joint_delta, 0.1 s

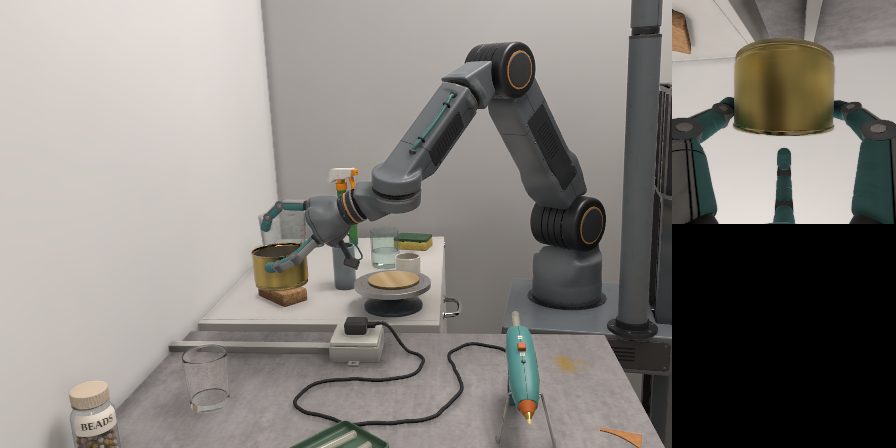R joints -55 28 103 -107 55 49, 564 397 955, 91 2 -42, 19 87 46, 90, tips 0 -63 146, 51 33 147, -31 18 145. Torso joints 344. Camera 67 1460 1269, 33 -92 -24, -94 -32 -6

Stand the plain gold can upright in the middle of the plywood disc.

R475451588512594520484t500511500i489486500m500500500
